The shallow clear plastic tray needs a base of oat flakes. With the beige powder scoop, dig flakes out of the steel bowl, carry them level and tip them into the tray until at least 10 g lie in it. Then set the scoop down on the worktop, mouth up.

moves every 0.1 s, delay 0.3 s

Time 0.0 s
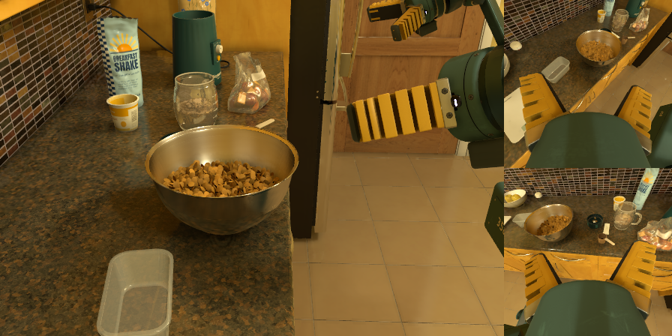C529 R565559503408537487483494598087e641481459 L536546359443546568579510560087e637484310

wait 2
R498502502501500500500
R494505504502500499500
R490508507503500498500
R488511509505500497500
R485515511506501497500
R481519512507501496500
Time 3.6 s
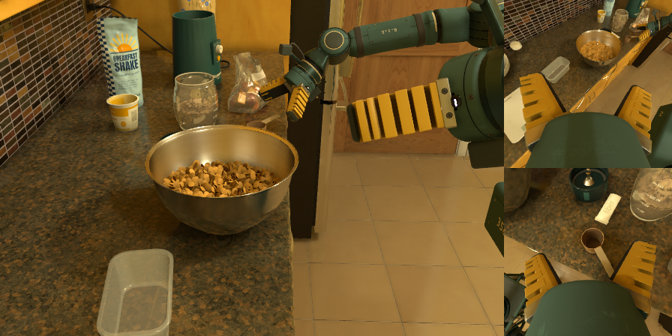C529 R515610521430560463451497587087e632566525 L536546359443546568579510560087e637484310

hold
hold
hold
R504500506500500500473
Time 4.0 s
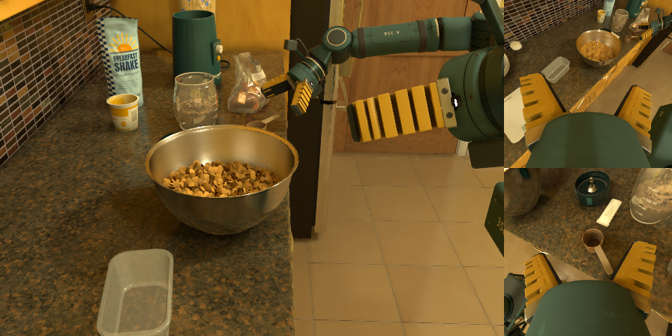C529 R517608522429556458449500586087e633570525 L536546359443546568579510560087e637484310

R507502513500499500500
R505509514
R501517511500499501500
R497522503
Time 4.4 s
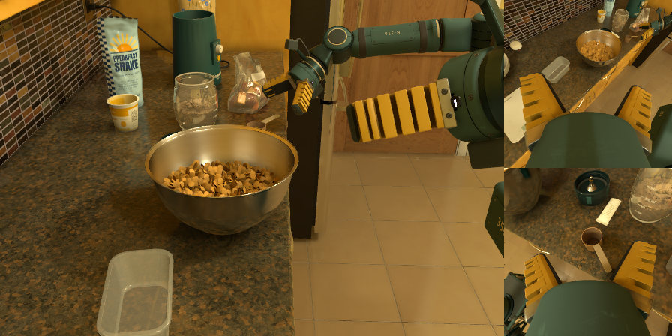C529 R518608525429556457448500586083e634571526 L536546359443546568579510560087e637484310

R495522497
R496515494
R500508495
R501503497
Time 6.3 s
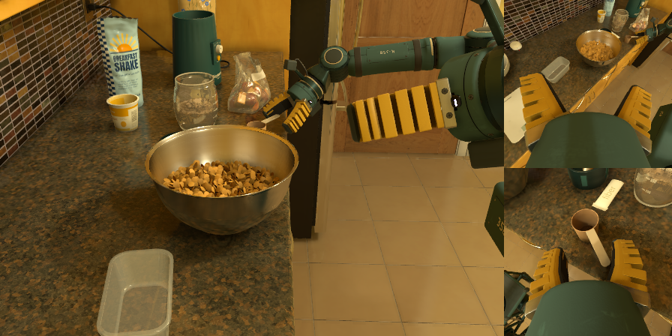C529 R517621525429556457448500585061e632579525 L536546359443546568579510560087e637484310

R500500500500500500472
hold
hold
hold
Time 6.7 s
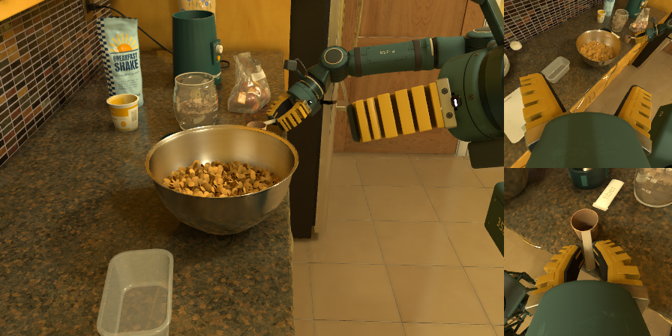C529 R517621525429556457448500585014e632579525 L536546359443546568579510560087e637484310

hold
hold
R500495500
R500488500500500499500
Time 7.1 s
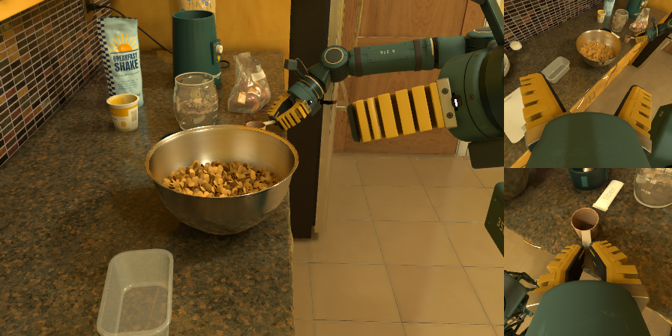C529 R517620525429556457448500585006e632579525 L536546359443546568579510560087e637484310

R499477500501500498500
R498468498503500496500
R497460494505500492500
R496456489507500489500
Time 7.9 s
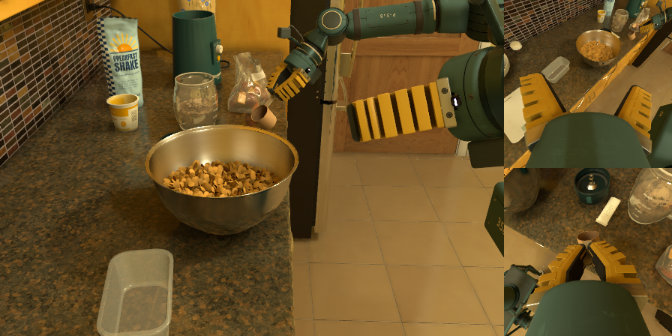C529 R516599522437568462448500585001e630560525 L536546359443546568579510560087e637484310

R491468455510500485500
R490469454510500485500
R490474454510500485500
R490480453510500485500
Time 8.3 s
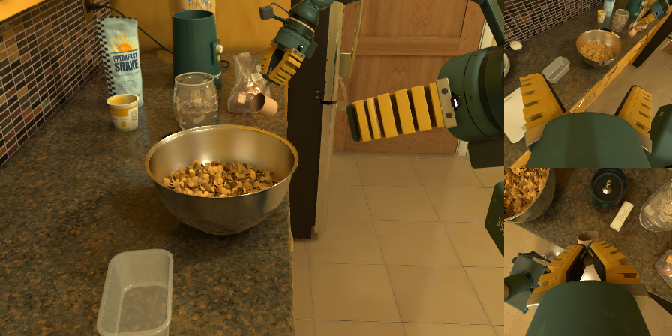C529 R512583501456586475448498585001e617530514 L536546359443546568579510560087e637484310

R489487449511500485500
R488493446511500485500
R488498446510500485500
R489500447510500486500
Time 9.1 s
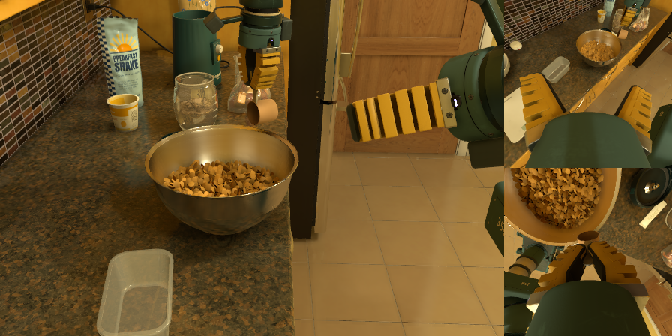C529 R503574461495600503447495585001e586518491 L536546359443546568579510560087e637484310

R492519463508500488500
R495517476505500492500
R498510488503500496500
hold
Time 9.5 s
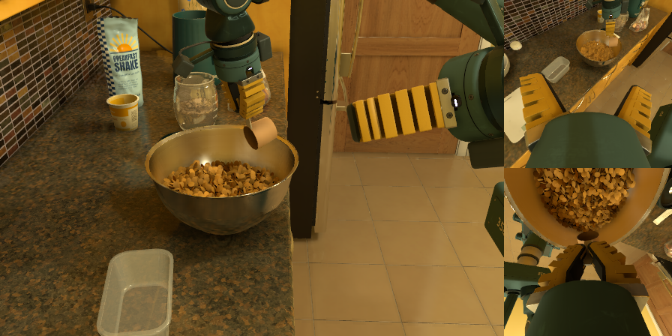C529 R498579438518596519445494583001e563526469 L536546359443546568579510560087e637484310

R500500500
hold
hold
hold
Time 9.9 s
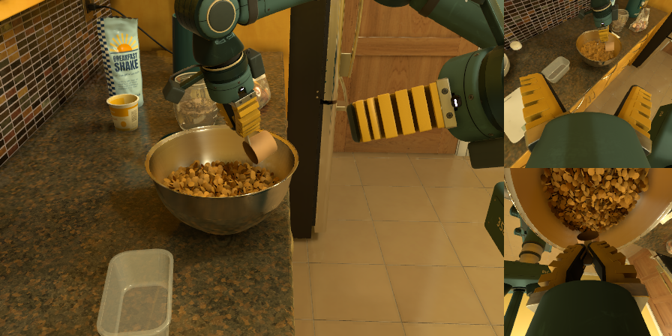C529 R498582435522595522445493583001e560528466 L536546359443546568579510560087e637484310

R500510500
R499521500499500501500
R499530499498500503500
R499532499496500506500e501512515
R498528499494500509500
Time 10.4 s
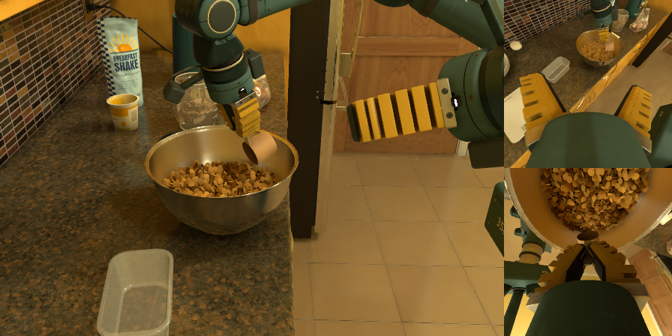C529 R498583435522595522445493583001e560529466 L536546359443546568579510560087e637484310

R497522499493500511500
R497516498492500512500
R496512497492500512500
R495509496492500512500
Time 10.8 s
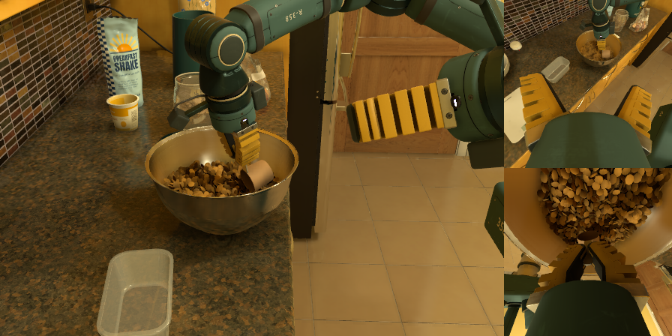C529 R497597434512598516446493584001e561534473 L536546359443546568579510560087e637484310

R494509496492501513500
R494507497492501513500
R493506497492500513500
R493505497491500514500
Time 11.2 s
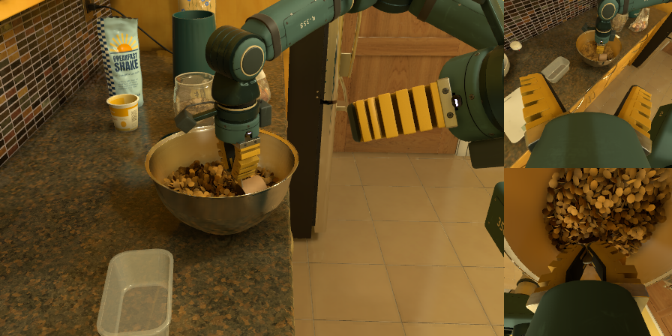C529 R495601433497600506447493584001e564533478 L536546359443546568579510560087e637484310

R494504497490500515500
R495502497489500516500
R495501497489500517500
R495500497490500517500
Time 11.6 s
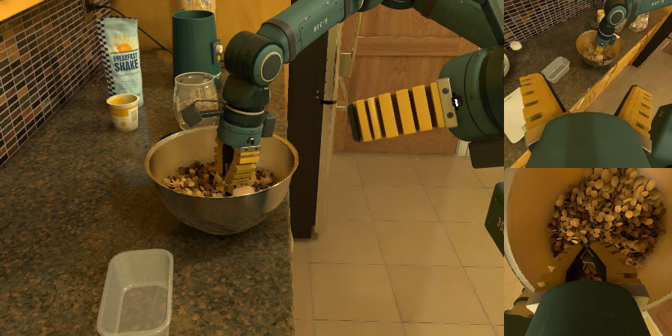C529 R493604432478597495449493586001e568533484 L536546359443546568579510560087e637484310

R496499498490500517500e513501515
R497498499490500517500
R497496499490500517500
R498494499490500517500e512512518
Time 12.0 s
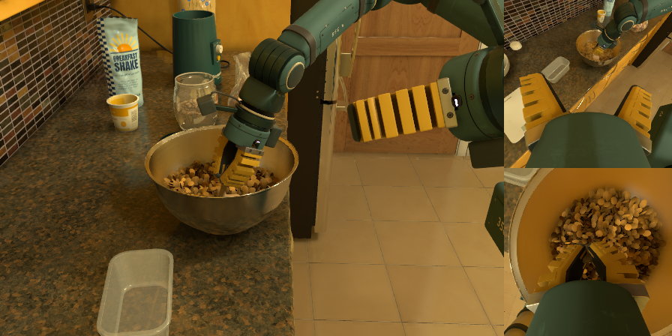C529 R491604431456588481450494587001e574532490 L536546359443546568579510560087e637484310

R500491498490501517500e513527525
R501488498491503517500
R501485498493504518500
R501482498494505518500
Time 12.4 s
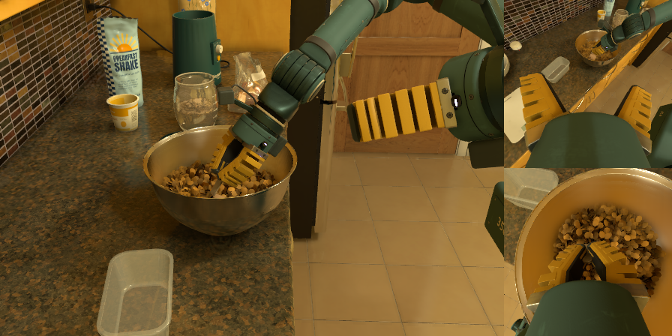C529 R490602430435569468452495588001e580537500 L536546359443546568579510560087e637484310

R502482498494507517500
R502483497494509517500
R502484496494510516500
R502486496494510516500
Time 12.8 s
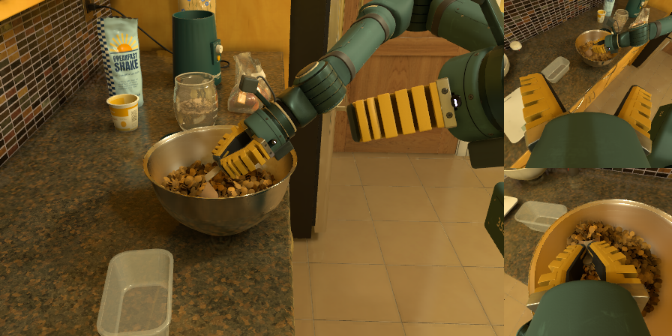C529 R491596429420549466457493590001e584552507 L536546359443546568579510560087e637484310

R501487495494511516500
R500488494494511515500
R499489492493511514500
R498490490493510512500
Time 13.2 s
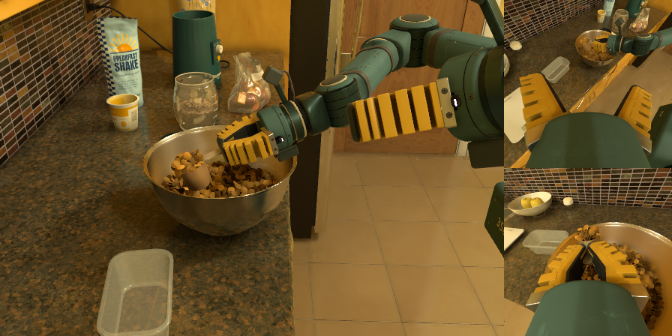C529 R492588427406523475473494596001e584577509 L536546359443546568579510560087e637484310

R496491485495508510500
R491493474497504507500
R487497462
R485501456500499501500
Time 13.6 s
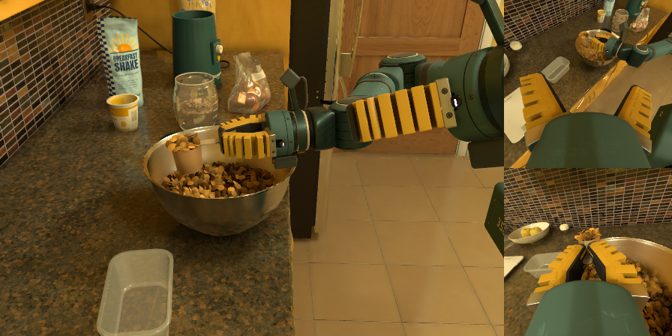C529 R492584424401504487487499599001e581589504 L536546359443546568579510560087e637484310

R485505456501497500500
R486514459501497500500
R487522461500497500500
R487528461500497500500
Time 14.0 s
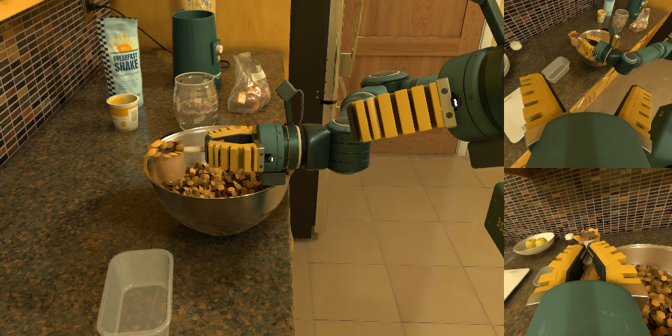C529 R487582409400497491491501600001e569594491 L536546359443546568579510560087e637484310

R488528464500497500500
R491523471
R493517480500498500500
R496509490
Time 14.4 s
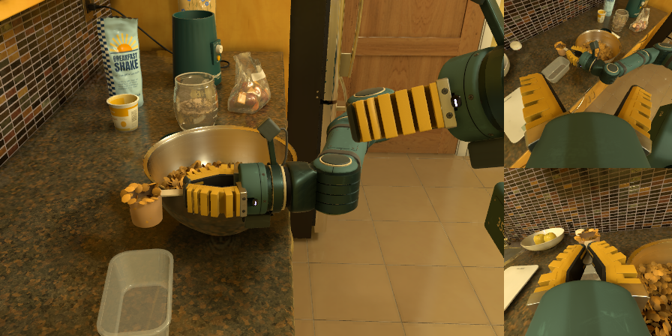C529 R481590392401497486486500599001e561599477 L536546359443546568579510560087e637484310

R499503497
hold
hold
hold
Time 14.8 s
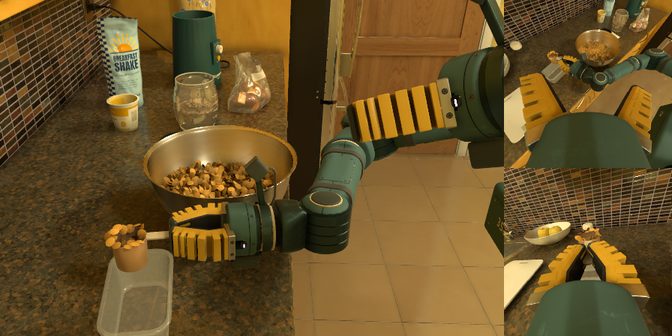C529 R478598383401497484484500599001e558603469 L536546359443546568579510560087e637484310

hold
R500499501507499496500
R500499502513498492500
R500499501516498490500
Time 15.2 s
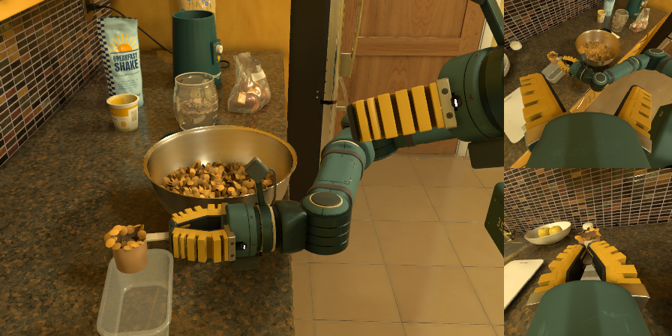C529 R478598383401497484484500599001e558603469 L536546359443546568579510560087e637484310

R500500500516498490500
R500500500516498490500
R499500500516498490500
R499499499515498490500
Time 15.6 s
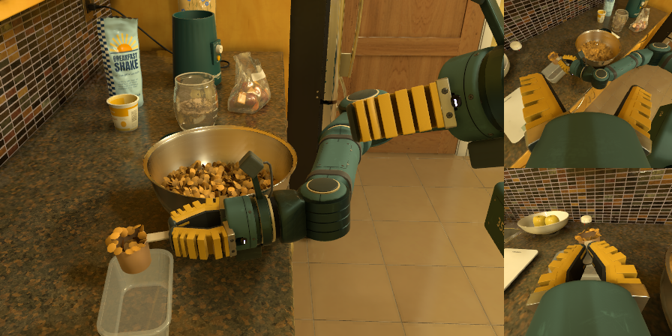C529 R478598383402509482481487597001e556594471 L536546359443546568579510560087e637484310

R499499499517497491500
R499500499525493497500e495470495
R499500499533489503500
R500500500539486506500
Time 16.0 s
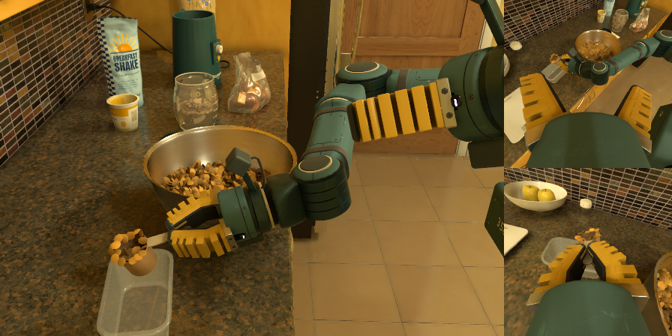C529 R478598383406529484474465590001e552578470 L536546359443546568579510560087e637484310

R500500500544485507500
R501500500546484507500
R500499500547483507500e502457486
R500499500547483507500
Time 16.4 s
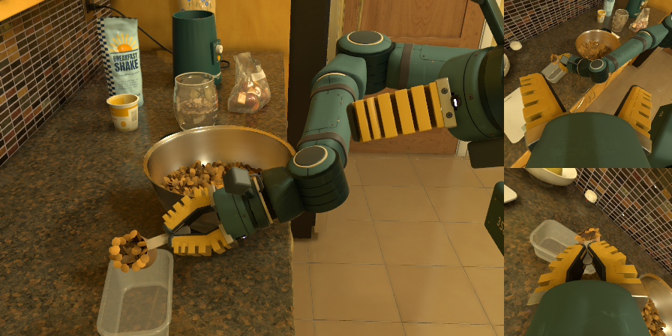C529 R477598383407533484465430562001e551566468 L536546359443546568579510560087e637484310

R500500500548483507500
R500500500548483507500
R500500500547483507500
R500499500548483508500e506472476
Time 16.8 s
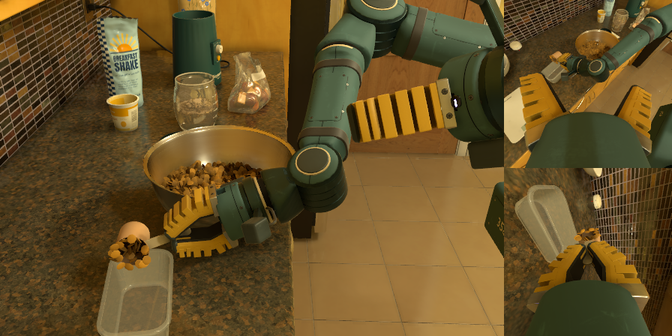C529 R477598383407533484470406484001e552542459 L536546359443546568579510560087e637484310

R500500500546484508500
R500500500538487506500
R500500500528490504500
R500500500518494502500
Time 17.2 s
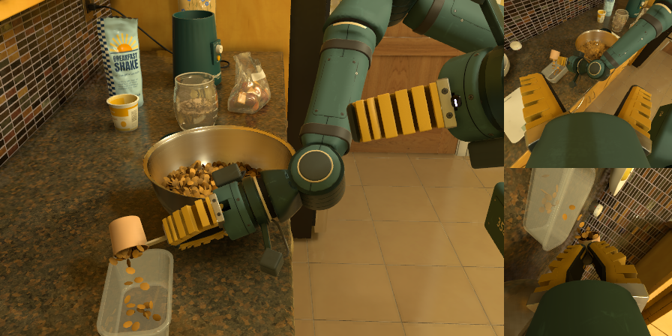C529 R477598383407533484492439421001e555530449 L536546359443546568579510560087e637484310

R500500500510497501500
hold
R500500500498501500500
R500500500485505498500
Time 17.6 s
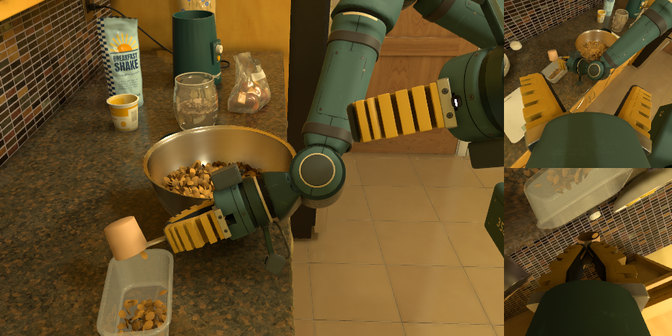C529 R477598383407534485506472404001e556525444 L536546359443546568579510560087e637484310

R500501500472510496500
R500501500460514494500e493522524
R500500500453517493500
R500500501449518492500
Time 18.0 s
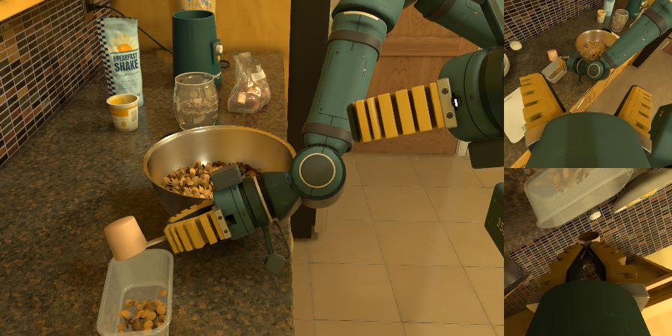C529 R477598383407533485503466406001e556526445 L536546359443546568579510560087e637484310

R500500500449517492500e494535528
R500500500449518492500
R500498501454517493500
R502492504470514493500
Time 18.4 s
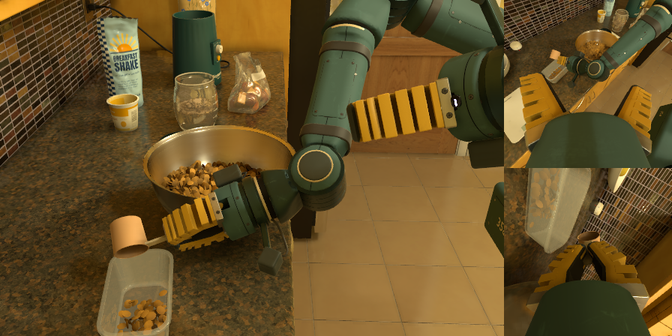C529 R477598383407534485475413458001e552541458 L536546359443546568579510560087e637484310

R504484509489510492500e504493506
R506475513498510489500e508476503
R506471517500511486500e510469501
R506468517500512485500e511468500
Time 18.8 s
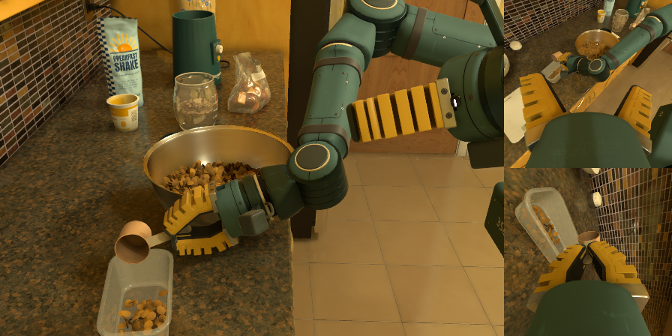C529 R478597384407535486463408513001e552549464 L536546359443546568579510560087e637484310

R506468518499513485500e511472499
R506472519499513485500
R505475521499513484500
R505485523499512484500
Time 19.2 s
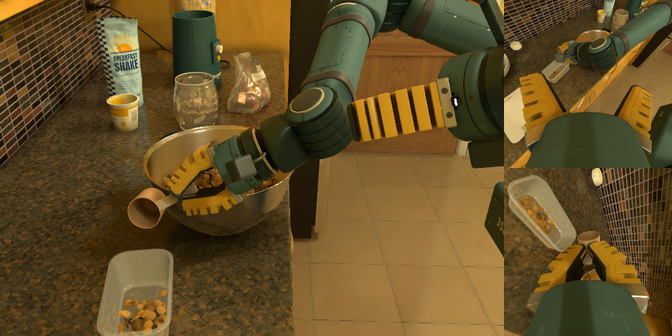C529 R481583391416554501448418524001e557534465 L536546359443546568579510560087e637484310

R506496526499512485500
R506501528499512486500
R506502529499513485500e501502506
R505503529499513485500
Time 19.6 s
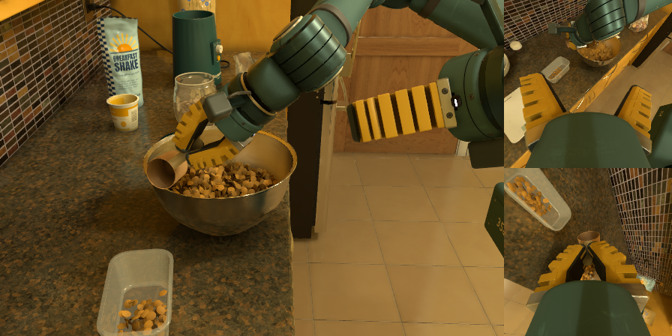C529 R483574399430570513437430534001e560529465 L536546359443546568579510560087e637484310

R505504529499513485500
R504504530499512485500
R504504530499512485500
R504505531499513485500
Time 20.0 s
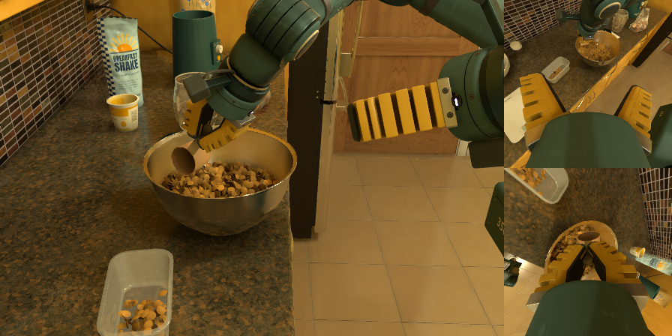C529 R485575413452585524431447550001e561529468 L536546359443546568579510560087e637484310

R504505531499513485500
R503506532499513485500
R503507532499512486500
R503507532499512486500
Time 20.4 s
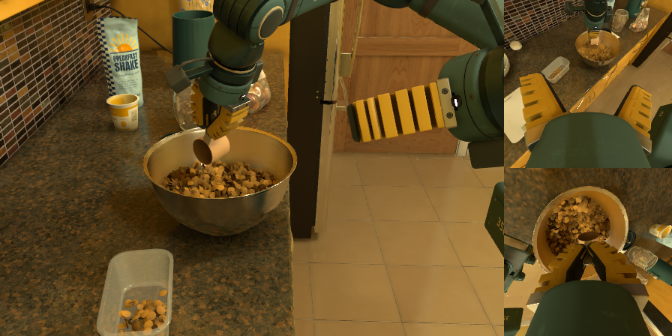C529 R487577426478593529432464563001e560531469 L536546359443546568579510560087e637484310

R504507532499512485500
R503507528500510487500
R502506521500508491500e497504497
R501503512500505495500
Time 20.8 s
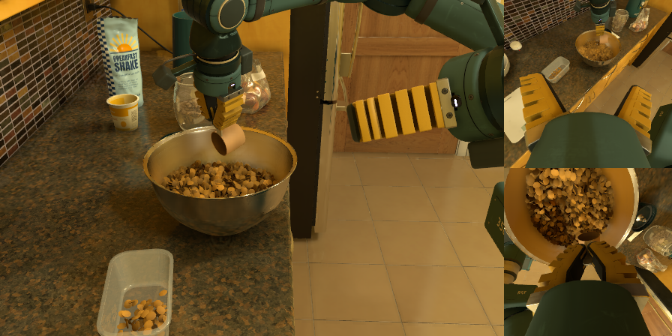C529 R488580439500596529437477574001e559534470 L536546359443546568579510560087e637484310

hold
hold
hold
R499510499
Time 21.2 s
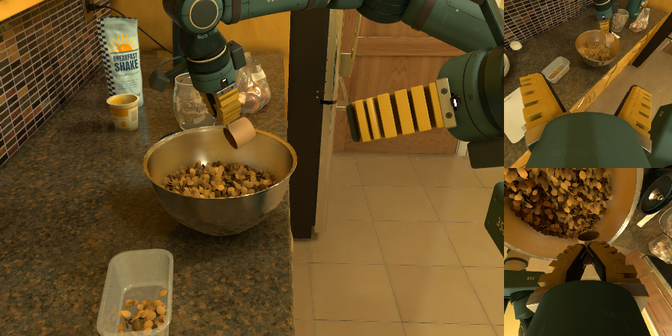C529 R489582448518594527444487582001e558536469 L536546359443546568579510560087e637484310

R498521499500499501500
R497530499498499503500
R496532499496499506500
R497529499494500509500
